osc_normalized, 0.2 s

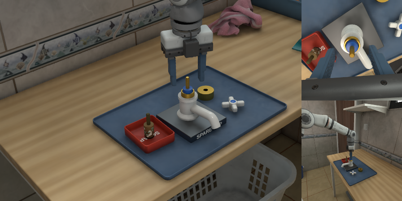R 633 -147 128, 0 0 -100, -78 -63 0, 57. Camera 247 750 698, 40 -74 -54, -89 -45 -6

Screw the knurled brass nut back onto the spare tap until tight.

[-0.004, -0.040, 0.056, -0.001, -0.001, -0.028, -0.04]
